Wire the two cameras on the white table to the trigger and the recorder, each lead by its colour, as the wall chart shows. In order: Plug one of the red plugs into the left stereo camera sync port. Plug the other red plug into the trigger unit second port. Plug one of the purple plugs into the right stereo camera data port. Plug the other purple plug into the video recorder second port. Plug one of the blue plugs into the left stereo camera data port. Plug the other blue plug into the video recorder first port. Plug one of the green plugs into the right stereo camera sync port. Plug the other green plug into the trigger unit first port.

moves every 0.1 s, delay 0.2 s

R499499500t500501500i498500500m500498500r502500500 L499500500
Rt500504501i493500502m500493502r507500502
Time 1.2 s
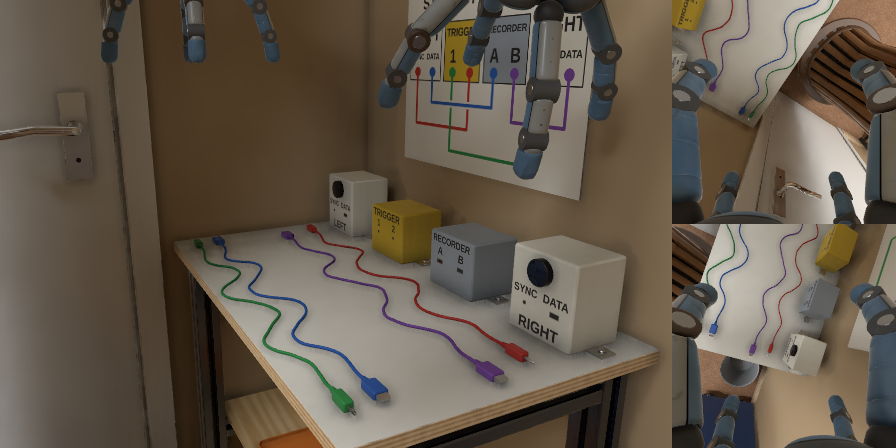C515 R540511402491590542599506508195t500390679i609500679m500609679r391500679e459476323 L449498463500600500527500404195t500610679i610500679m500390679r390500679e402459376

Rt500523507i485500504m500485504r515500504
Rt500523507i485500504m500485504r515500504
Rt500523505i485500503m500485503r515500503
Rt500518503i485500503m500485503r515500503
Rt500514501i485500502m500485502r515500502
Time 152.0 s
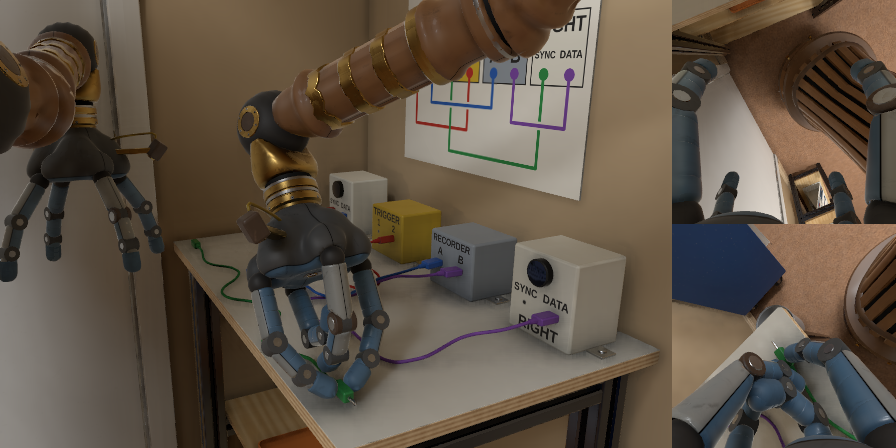C515 R500576380526582449462557573000t500519650i514500676m500476609r486500676e552470355 L410568449506599484577486438195t500610679i610500679m500390679r390500679e427507359

R509479508499487500500
R512482510500484500500
R513485511500483499500
R513487511500483499500
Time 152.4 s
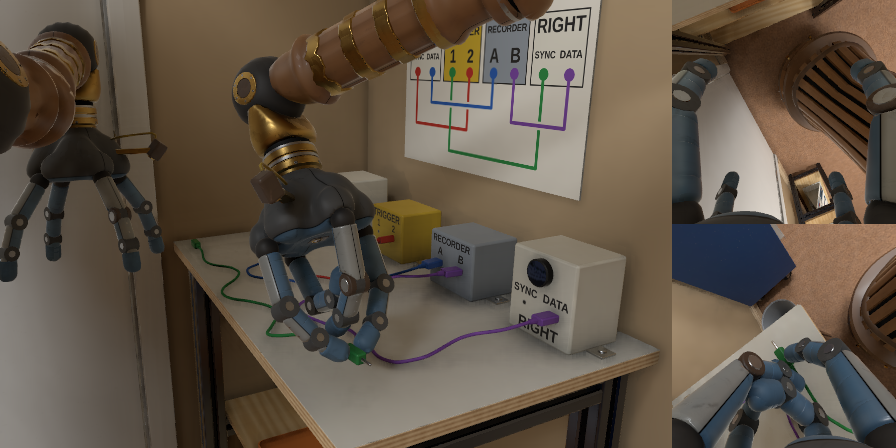C515 R504567382534582454450557565000t500519651i514500676m500476609r486500676e554461359 L410568449506599484577486438195t500610679i610500679m500390679r390500679e427507359

R513490510500483500500
R513493510500483500500
R513494511500482499500e501479512
R513495511500482499500e501479511
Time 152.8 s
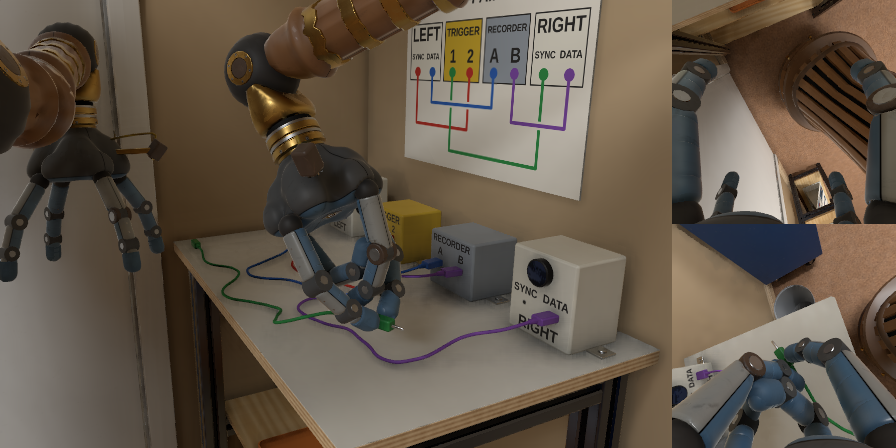C515 R511562388544582465435557550000t500518650i514500676m500476609r486500676e555453363 L410568449506599484577486438195t500610679i610500679m500390679r390500679e427507359

R513496510500483500500e502480507
R514497510500483500500
R514499510500482500500
R513500510500482500500
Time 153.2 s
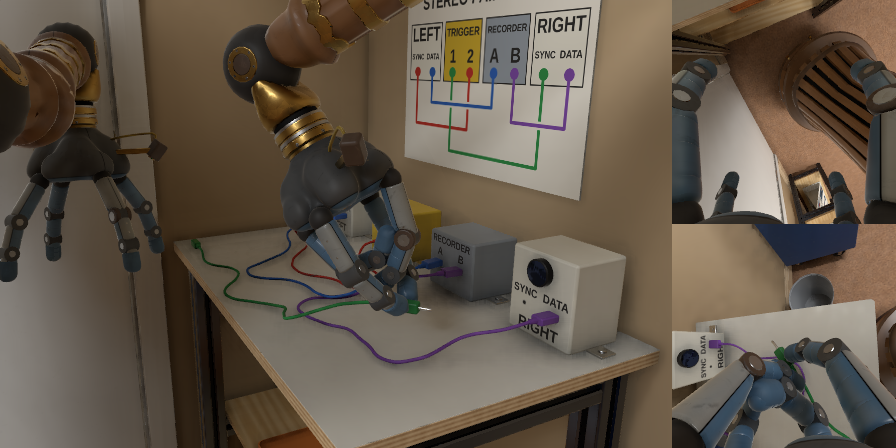C515 R518560393553582478424557531000t500519650i514500676m500476609r486500676e556444367 L410568449506599484577486438195t500610679i610500679m500390679r390500679e427508359

R513500510501483500500
R514501510501483500500e505491491
R514503511500482500500e507498484
R514504510500482500500e508503478
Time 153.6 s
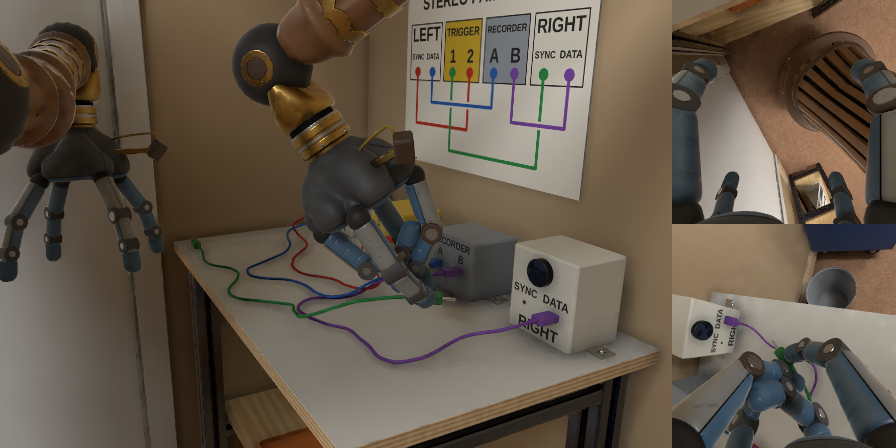C515 R524561398557582493418557510000t500519651i514500676m500476609r486500676e557438366 L410568449506599484577486438195t500610679i610500679m500390679r390500679e427507359

R513505510501483500500e509504475
R514506509501483500500e508505474
R514508510501482500500e508504473
R514509510501482500500e507504473
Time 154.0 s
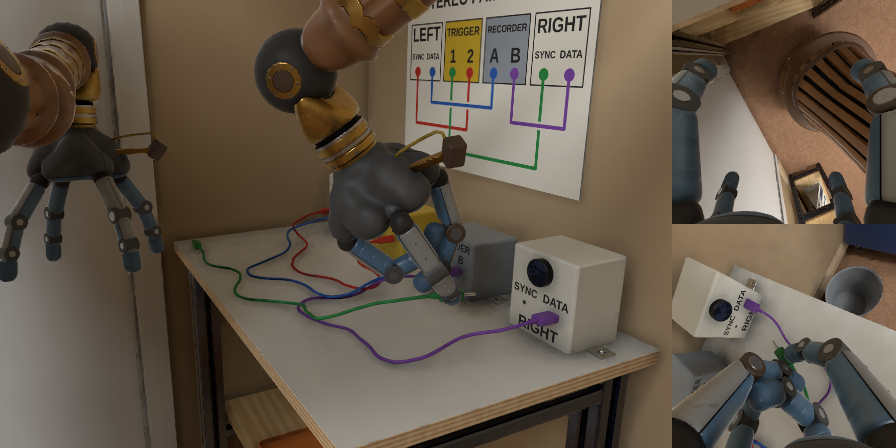C515 R531563403556582507419557488000t500518650i514500676m500476609r486500676e561440357 L410568449506599484577486438195t500610679i610500679m500390679r390500679e427507359

R512510509501484500500e506507472
R510510507501487500500e505509473
R507507505501491500500e504508477
R504505503501494500500e502507484
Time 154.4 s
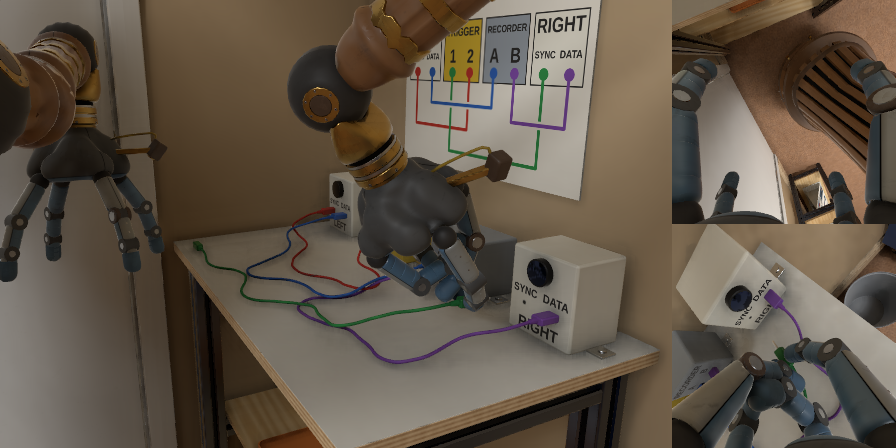C515 R537567408553582521424557468000t500519650i514500676m500476609r486500676e563442346 L410568449506599484577486438195t500610679i610500679m500390679r390500679e427507359

R501502502e501504491
hold
hold
R499499500
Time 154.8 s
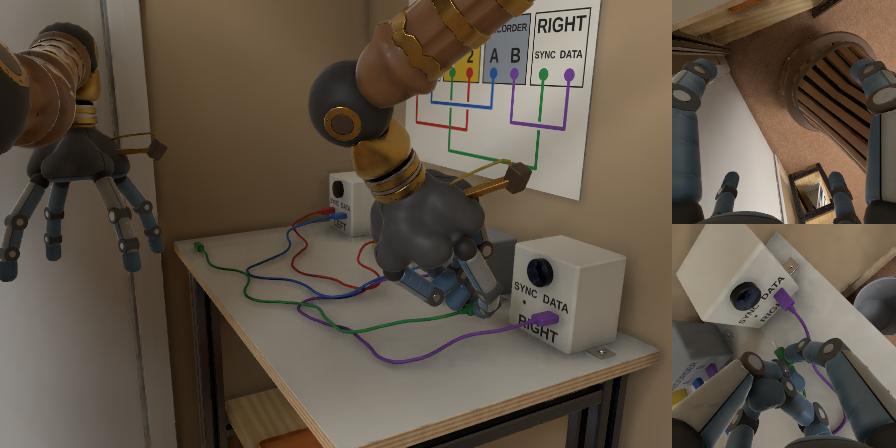C515 R539570409551582526427557463000t500519651i514500676m500476609r486500676e564444342 L410568449506599485577486438195t500610679i610500679m500390679r390500679e427507359

hold
R501499501e501501496
R503500502500499500500e501504491
R506501504e501509484
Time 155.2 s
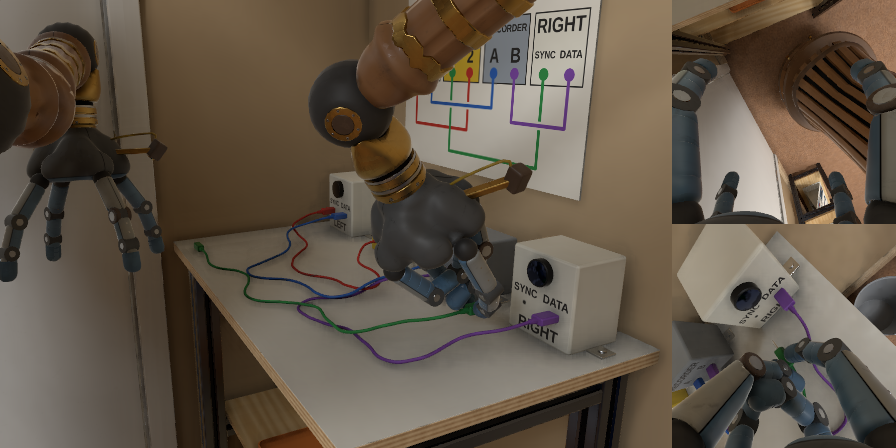C515 R539569410551582526427557463000t500519650i514500676m500476609r486500676e564445341 L410568449506599484577486438195t500610679i610500679m500390679r390500679e427507359

R509501505e500513480
R512502506e499515479
R514501508500499500500e499514478
R512501507e498513482
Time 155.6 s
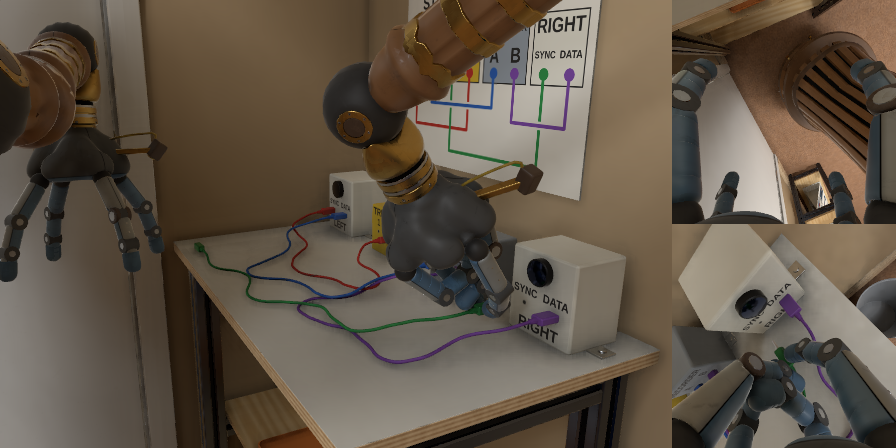C515 R544570412551582526427557463000t500519650i513500676m500476609r486500676e564449333 L410568449506599484577486438195t500610679i610500679m500390679r390500679e427507359

R511500506e498510487
R508500505e499505492
R506499503
R504499502
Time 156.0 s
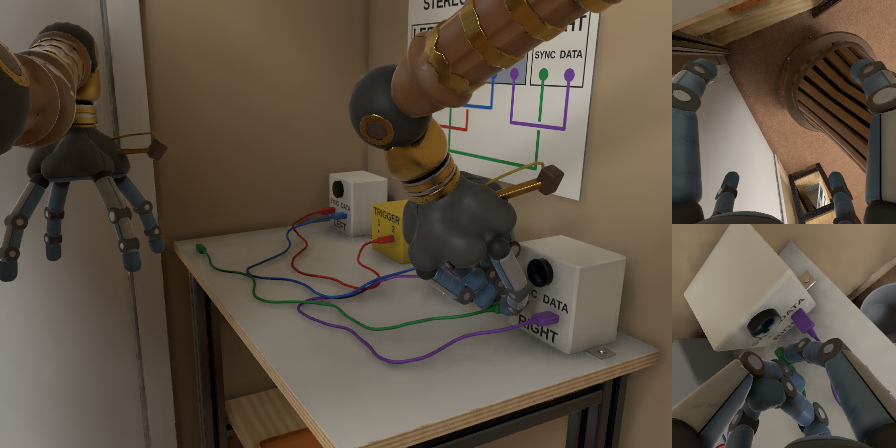C515 R549571415550583526427557462000t500519651i513500676m500476609r486500676e563454328 L410568449506599484577486438195t500610679i610500679m500390679r390500679e427507359

R503499502
R503499502
R504499502
R503499502
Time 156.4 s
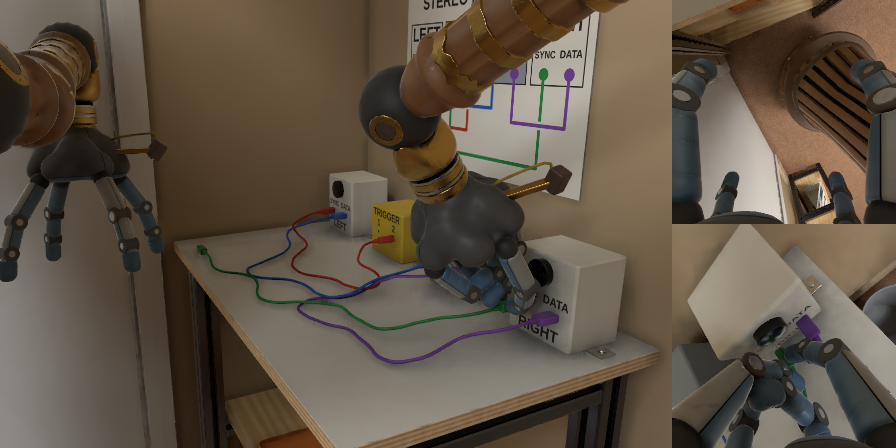C515 R551571416550582526427557462000t500519650i513501675m500476609r486501676e563453328 L410568449506599485577486438195t500610679i610500679m500390679r390500679e427507359

R503499502
hold
hold
Rt500504495i498499498r502499498
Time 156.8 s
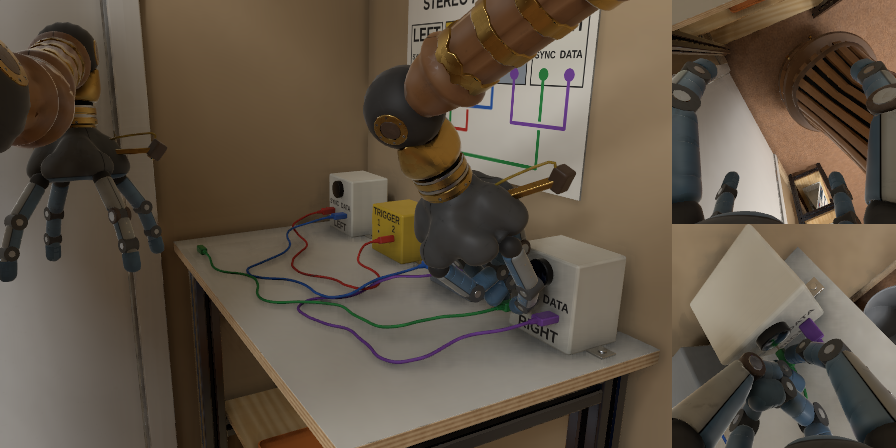C515 R552571416550582526427557462000t500519650i513502675m500476609r486502676e563453328 L410568449506599485577486438195t500610679i610500679m500390679r390500679e427507359

Ri506500500r494500500
Rt500504496
Ri506500500r494500500
Rt500504497i507499501r494499501
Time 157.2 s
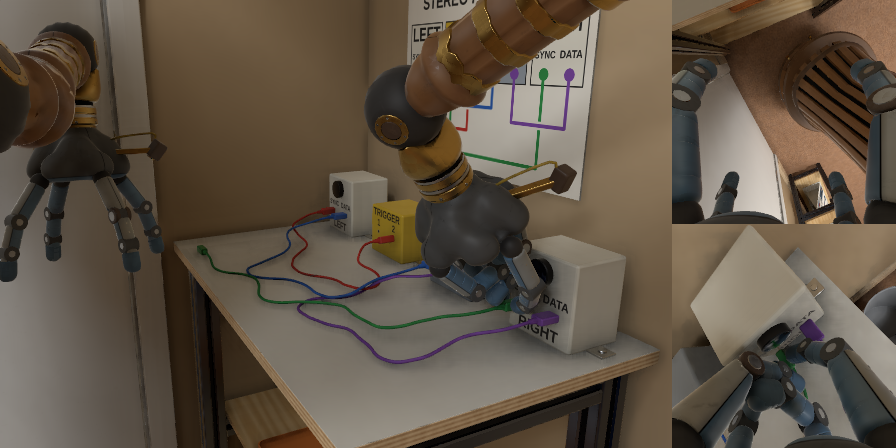C515 R552571416550582526427557462000t500519650i517502675m500475609r482502675e564453328 L410568449506599484577486438195t500610679i610500679m500390679r390500679e427507359

Rt500504496i503499502r498499502
Rt500505494i499499502r502499502
Rt500504494i494499500
Rt500504494i494499500r502499501
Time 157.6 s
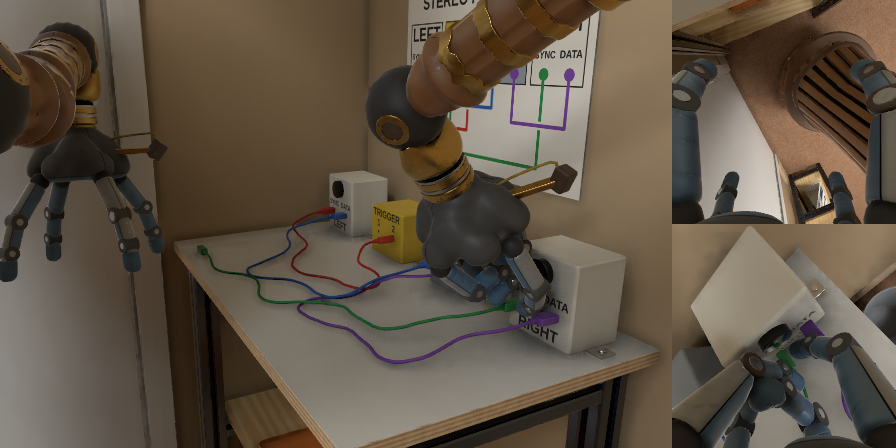C515 R552571416550582526427557462000t500519651i521501677m500476609r478501677e564453328 L410568449506599485577486438195t500610679i610500679m500390679r390500679e427507359

Rt500504494i499499502
Ri502500503
Ri503500502
Rt500504496
hold
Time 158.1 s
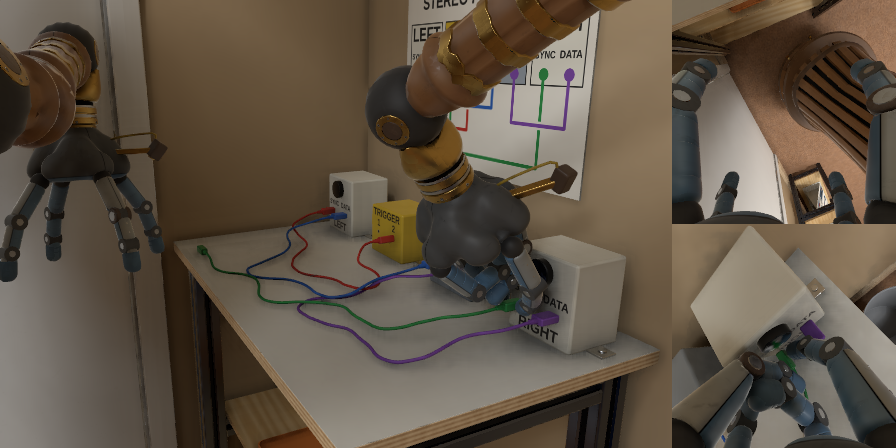C515 R552571416550582526427557462000t500519648i520500679m500475609r480500678e564453328 L410568449506599484577486438195t500610679i610500679m500390679r390500679e427507359

Rt500504497
R498499500t500504497
R496499499t500504497
R494500498
R492500496500501500500t500505494
R490500496t500504494
R490501496t500504494
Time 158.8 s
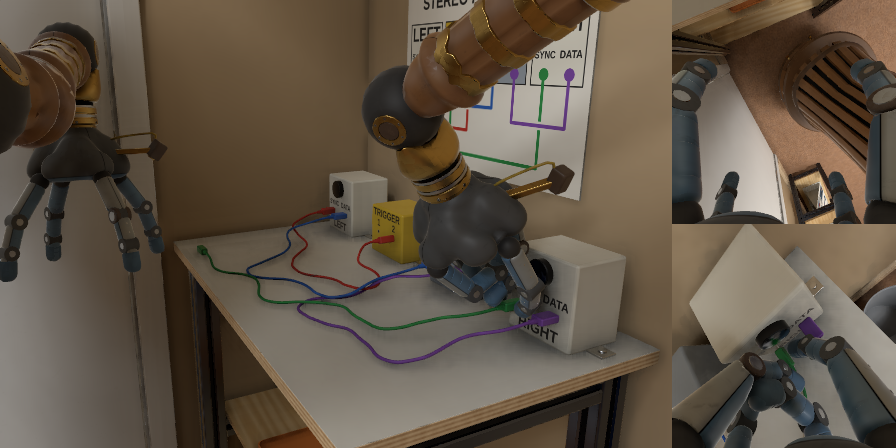C515 R550571416550582526427557462000t500518651i520500679m500476609r480500678e563454328 L410568449506599484577486438195t500610679i610500679m500390679r390500679e427507359

R492502497500500499500t500504494
R495502498
hold
R498500500t500504496
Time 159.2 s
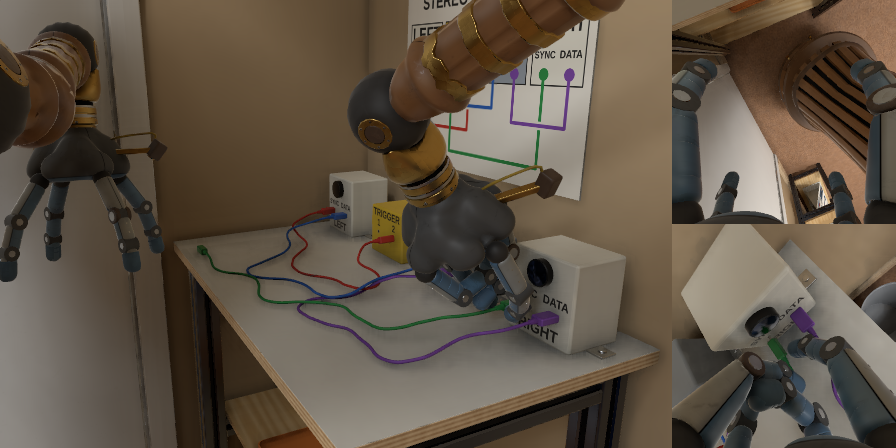C515 R547572414551582526427557462000t500519648i520500679m500476609r480500678e563455328 L410568449506599485577486438195t500610679i610500679m500390679r390500679e427507359

Rt500504497
hold
Rt500504497
Rt500504497i494500499r506500499
Rt500504496
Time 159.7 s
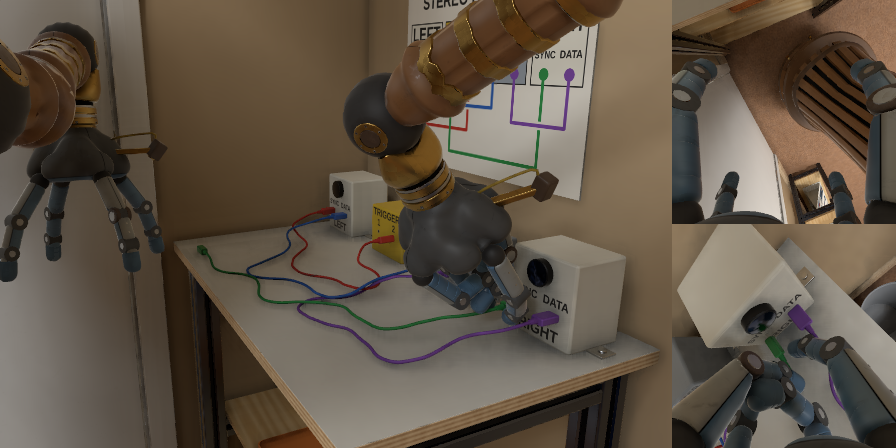C515 R547573414551582526427557462000t500518650i520500679m500475609r480500678e563456328 L410568449506599484577486438195t500610679i610500679m500390679r390500679e427507359

Rt500505494i494500500r506500500
Rt500504494i493500499r506500499
Rt500504494i492500498r506500499
Rt500504494i492500497r507500498
